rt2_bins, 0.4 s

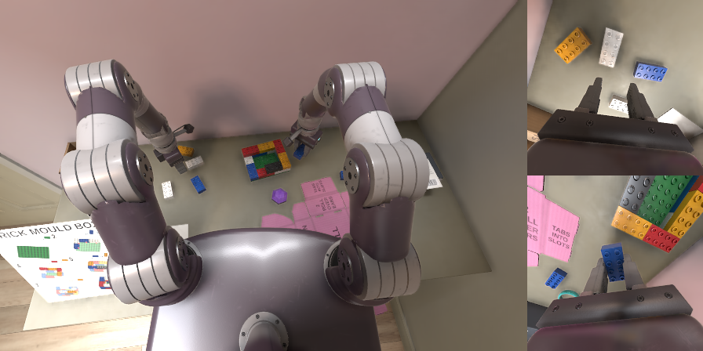R 499 -141 89, 0 0 -100, 62 79 0, 30. L 443 304 77, 1 -1 -100, -84 -54 0, 46. Base. Head 0 63. Camera 6 0 848, 45 0 -89, 0 -100 0

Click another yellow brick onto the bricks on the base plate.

0 102 192 129 127 128 69 200 97 171 127 129 127 185 130 128 128 128 128 128
